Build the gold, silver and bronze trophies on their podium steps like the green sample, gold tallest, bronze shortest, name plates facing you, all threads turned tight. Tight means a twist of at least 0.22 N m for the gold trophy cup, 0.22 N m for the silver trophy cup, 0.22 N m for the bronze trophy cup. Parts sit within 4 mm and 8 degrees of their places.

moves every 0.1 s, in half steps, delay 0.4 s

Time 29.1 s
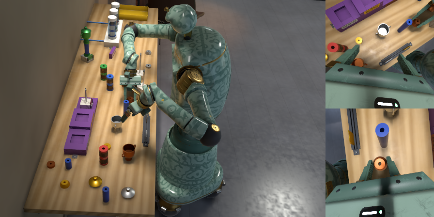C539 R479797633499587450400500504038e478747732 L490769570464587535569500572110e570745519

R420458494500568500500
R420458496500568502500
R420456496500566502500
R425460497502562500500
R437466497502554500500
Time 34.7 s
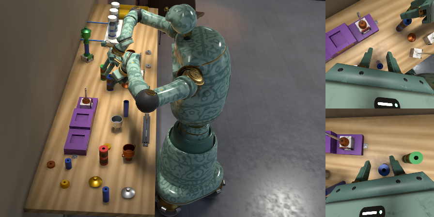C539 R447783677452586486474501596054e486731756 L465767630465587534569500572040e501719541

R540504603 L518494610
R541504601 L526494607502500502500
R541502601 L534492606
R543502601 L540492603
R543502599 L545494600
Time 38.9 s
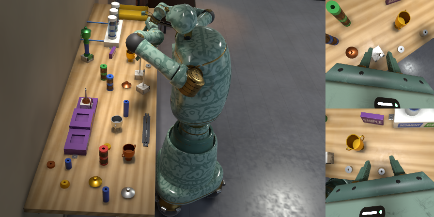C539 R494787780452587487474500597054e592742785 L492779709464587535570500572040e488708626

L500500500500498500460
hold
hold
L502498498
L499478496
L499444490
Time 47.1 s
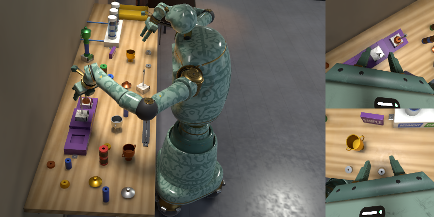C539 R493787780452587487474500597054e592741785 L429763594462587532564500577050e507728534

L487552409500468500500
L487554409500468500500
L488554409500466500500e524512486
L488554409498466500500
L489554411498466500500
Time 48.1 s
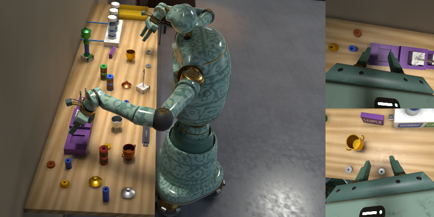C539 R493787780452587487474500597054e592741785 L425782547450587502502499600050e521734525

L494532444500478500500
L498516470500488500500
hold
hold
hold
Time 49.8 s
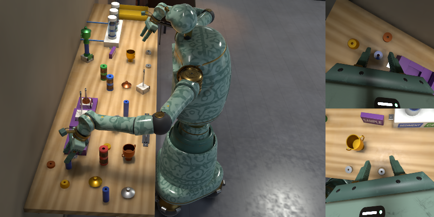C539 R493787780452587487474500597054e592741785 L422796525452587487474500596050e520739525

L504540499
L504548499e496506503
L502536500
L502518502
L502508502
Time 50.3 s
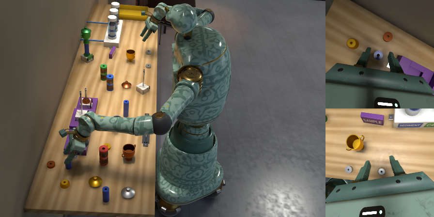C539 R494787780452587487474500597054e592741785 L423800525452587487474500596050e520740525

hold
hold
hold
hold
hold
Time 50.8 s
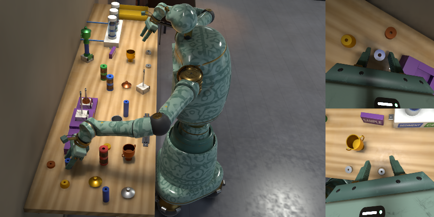C539 R493787780452587487474500597054e592741785 L423805525452587487474500596050e519741526

L500498500500500500460
L500498500500500500460
L500498500500500500468
hold
L502492502
L505464509
L512440525
L524442553
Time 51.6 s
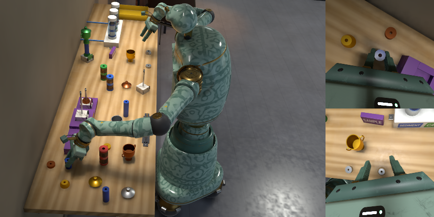C539 R493787780452587487474500597054e592741785 L423805525452587487474500596026e519741526

L533458576
L533470588
L532474592
L530476597
L527476597
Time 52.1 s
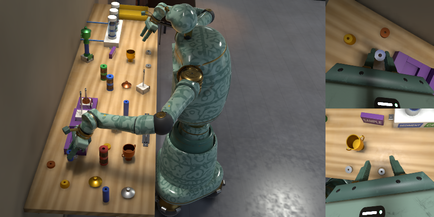C539 R494786780452587487474500597054e592741785 L427794533451586487474500596026e523737524

L523476598e468484515
L519476600e461478520
L515474599e455478525
L513474599e446478534
L509476600e440478543
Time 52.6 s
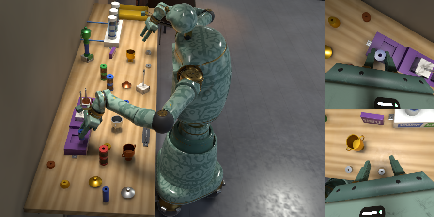C539 R494786780452587487474500597054e592741785 L435787559452586487474500596026e519734526

L502476599e439474550
L501476599e439472555
L499474599e441466565
L495474600500502502500
L490476598
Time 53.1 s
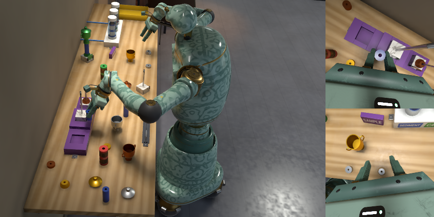C539 R493787780452587487474500597054e592742785 L438781586452587486474501596026e504728536

L486476597
L485476593502500500500
L488478581
L489484562
L493490533
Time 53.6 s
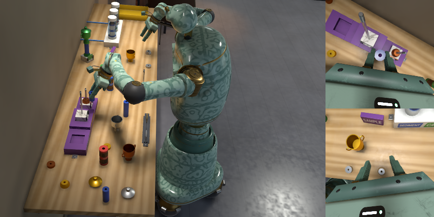C539 R493787780452587487474500597054e592741785 L437774614452587486474501597026e488720557

hold
hold
hold
hold
hold
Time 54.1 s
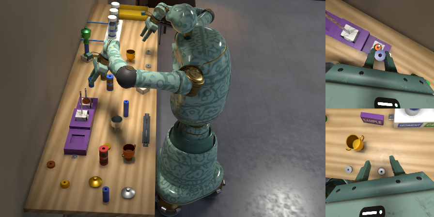C539 R493787780452587487474500597054e592741785 L433770630452587487474500597026e483717569

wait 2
L498500498
L483504492
L468508487
L468508487
L478506489
L491504493
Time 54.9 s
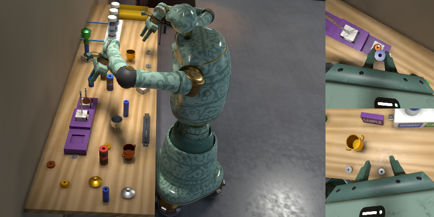C539 R493787780452587487474500597054e592741785 L433770630452587487474500597026e483717569

L498506498
L500510500
L500514500
L502532500
L502552500
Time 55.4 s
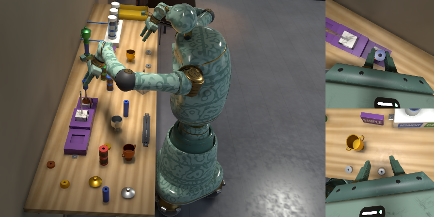C539 R493786780452587487474500597054e592741785 L426772627452587487474500597026e483721569

L502562500
L502560500
L502544500
L502528500
L502512500
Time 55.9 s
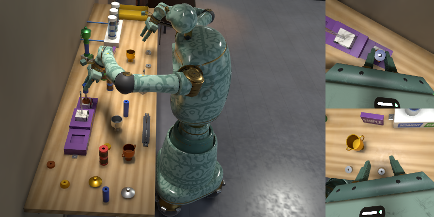C539 R493787780452587487474500597054e592741785 L426782627452587487474500597026e481727569

hold
hold
hold
hold
hold
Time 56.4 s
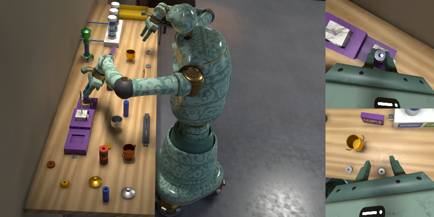C539 R494787780452587487474500597054e592741785 L426790627451586487474500597026e481731569

hold
L500500500500500500500
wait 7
L500500500500500500518
hold
hold
hold
L506490501
L523462505
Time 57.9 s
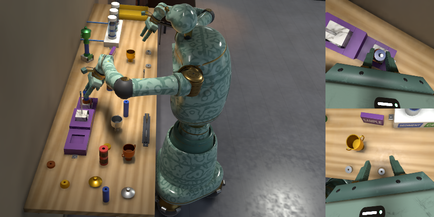C539 R493787780452587487474500597054e592741785 L426790627451586487474500597044e481731569

L545440516500498498500
L568454536502494490500
L585478554506490483500
L592486561505488481500
L594488563505488479500
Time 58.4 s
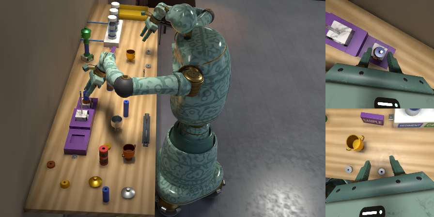C539 R493786780452587487474500597054e592741785 L431783629452587487474500596044e482725569

L597488565507488479500
L595486565509488478500
L595486565509488478500
L595486565509486480500
L597486567509486480500
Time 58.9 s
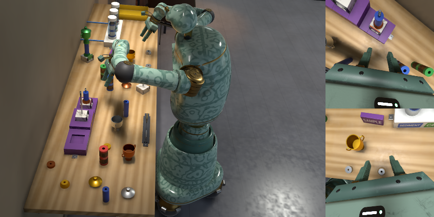C539 R493787780452587487474500597054e592741785 L456778645468594488464500593044e481714581

L597486567509488480500
L595486567511488480500
L593486565511488480500
L581488555510490482500
L563490543508492487500
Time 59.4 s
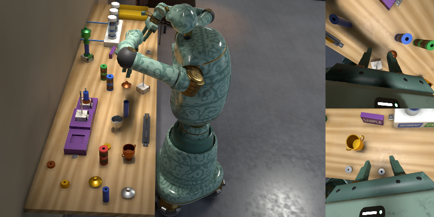C539 R493787780452587487474500597054e592741785 L481774662486599493453500588044e482707596

L536494523
hold
hold
L500500500
hold
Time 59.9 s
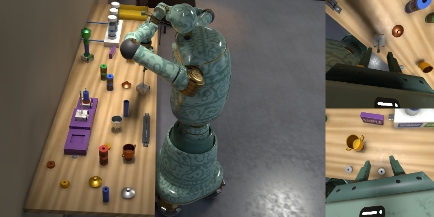C539 R494787780452587487474500597054e592741785 L500772675499600499446500584044e484704607

hold
hold
L504542499502498500496
L506580499
L506568499500498500500
L504536499
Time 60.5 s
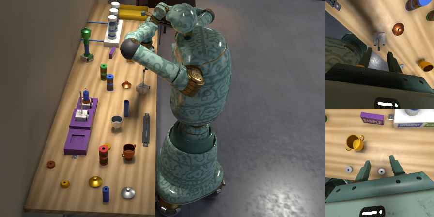C539 R493787780452587487474500597054e592741785 L500772675500600500446500584044e484705607

L504514499
L502504500
hold
hold
hold
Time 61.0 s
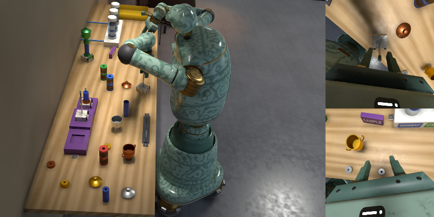C539 R494786780452587487474500597054e592741785 L501786675500600500445500583040e481713609

hold
hold
L500498500500500500460
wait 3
L500478500
L500442498
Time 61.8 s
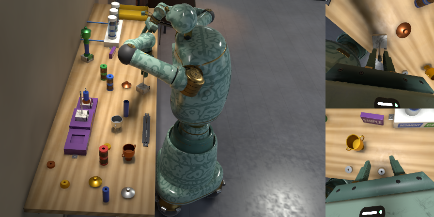C539 R493787780452587487474500597054e592741785 L501786675500600500445500583007e481713609

L495412491500502500500
L487398480500504500500
L476404461502508500500
L465418442502512500500
L455440426500516500500
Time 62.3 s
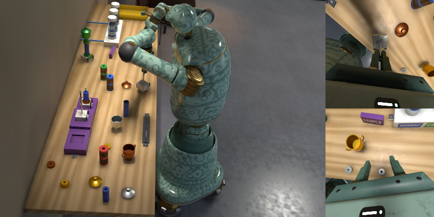C539 R493787780452587487474500597054e592741785 L500775674500600500445500584007e483706606

L447462415500518502500
L442482408500520500500
L440494406498520500500
L442502406498520500500
L444504405500520500500
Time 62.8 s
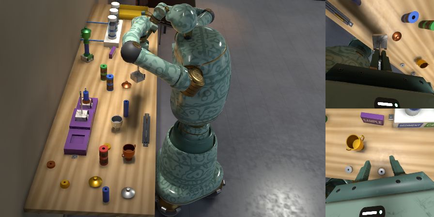C539 R493787780452587487474500597054e592741785 L490756658500600501456500590007e486700586

L443502403500520500500
L441502404498518500500
L442504406498518500500
L442504406500520500500
L441502404500520502500
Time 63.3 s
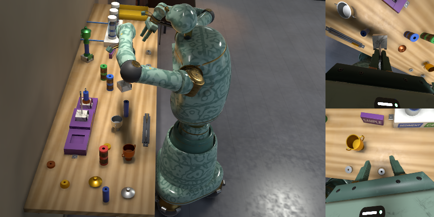C539 R493787780452587487474500597054e592741785 L475756635500600501472500596007e488708567

L441502404500520502500
L444504405498520500500
L442504406498520500500
L442504406498520500500
L443504403500520500500
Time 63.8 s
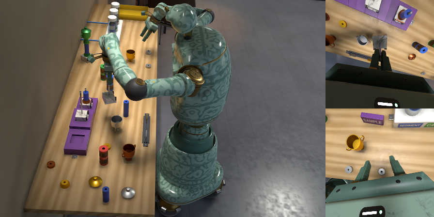C539 R493786780452587487474500597054e592741785 L457757607500600501492499600007e495719547

L443504403500520500500
L444504405498520500500
L444512409498518500500
L447530415498518500500
L459552431498514500500
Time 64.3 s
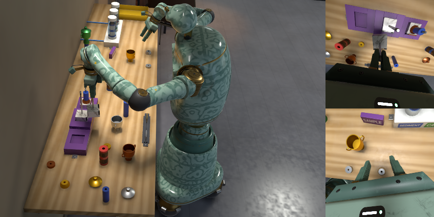C539 R493786780452587487474500597054e592741785 L441758581501600501511499599007e498726543

L477570457500508500500
L491560479500504500500
L499528492498502500500
hold
L502498500
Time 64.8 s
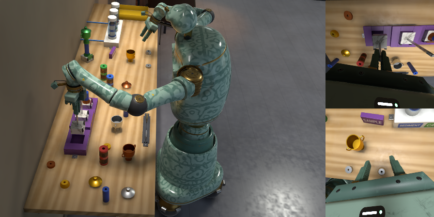C539 R493787780452587487474500597054e592741785 L429769561500600501525499597007e495736544

hold
hold
hold
hold
L507506507491500509500
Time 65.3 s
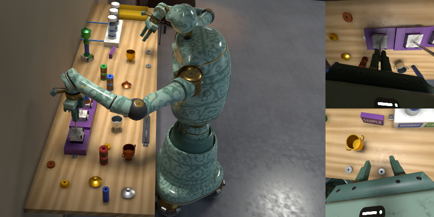C539 R493787780452587487474500597054e592741785 L428773560500600500525500597007e495738544

L514514512483500519500
L516514512486502516500
L512510510493502507500
L509506509496500503500
L509500509
L502504502505500495500
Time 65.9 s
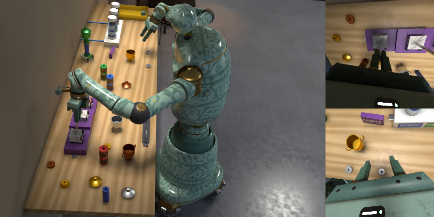C539 R494786780452587487474500597054e592741785 L430775562490599491525512596007e499741540

L495504495510500488500
L491506491514500486500
L488508490514500488500
L493506491511500490500
L495506495505500495500
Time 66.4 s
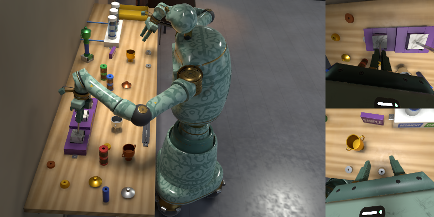C539 R493786780452587487474500597054e592741785 L431777562492599492525510596007e499742540

L498506498
hold
hold
hold
hold
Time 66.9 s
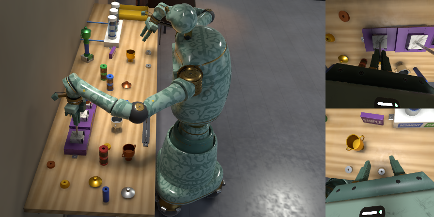C539 R494786780452587487474500597054e592741785 L429778560499600500526500597007e497742543

hold
hold
L500498500
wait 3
L500500500500500500540
L500500500500500500540
L500500500500500500540
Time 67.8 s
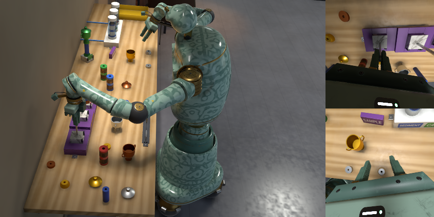C539 R493787780452587487474500597054e592741785 L429778560500600500526500597007e496742543

L500500500500500500540
L500500500500500500540
L500500500500500500519
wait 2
L502498500
L502472500
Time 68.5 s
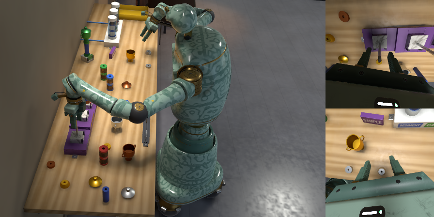C539 R493787780452587487474500597054e592741785 L429778560500600500526500597050e496742543

L500436498
L487428484501492506500
L470442464504482516500
L455474442504474526500
L447506427503468532500
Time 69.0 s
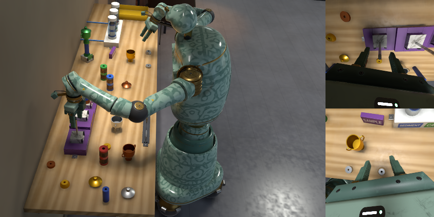C539 R493786780452587487474500597054e592741785 L429772560500600500526500597056e496738544

L444524419501466536500
L441532418499466536500
L446544423497468533500
L453556430495472531500
L463570443494478525500
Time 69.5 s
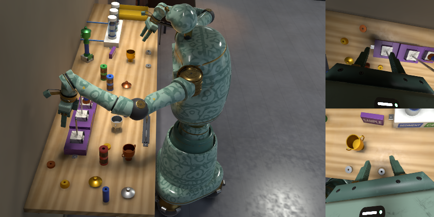C539 R493787780452587487474500597054e592741785 L416767544476597500501500600056e497739542

L471582456495482519500
L482590472496488513500
L492596487497494508500
L499588496
L502572498
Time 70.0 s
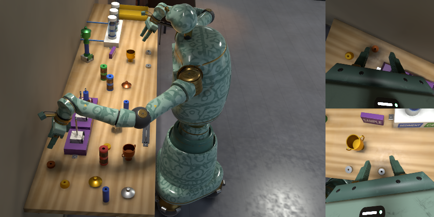C539 R494786780452587487474500597054e592741785 L404783527455588489477500597056e500749541

L502542500
L500514500
hold
hold
hold
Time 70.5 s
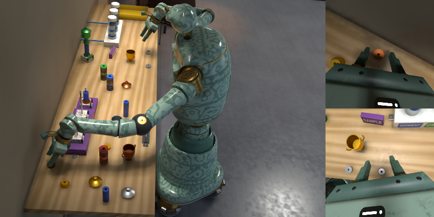C539 R493787780452587487474500597054e592741785 L403804525452587487474500597056e501758542

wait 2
L502508500
L502518500
L500524500
L500524500
L500516502
hold
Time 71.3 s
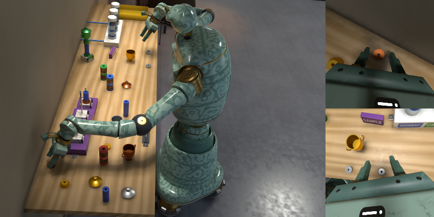C539 R493787780452587487474500597054e592741785 L403805525452587487474500597056e501758542

hold
hold
hold
hold
hold
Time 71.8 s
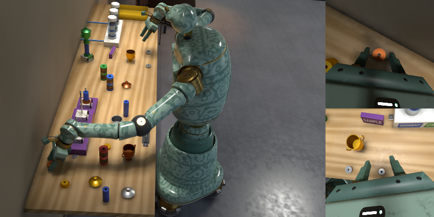C539 R493787780452587487474500597054e592741785 L403809526452587487474500597056e501760543

L502498500500500500460
L502498500500500500460
L500498500500500500460
L500500500500500500490
L500480502500500500490e501486494
L499444506500500500490
L496422525
L493420548
L488430569
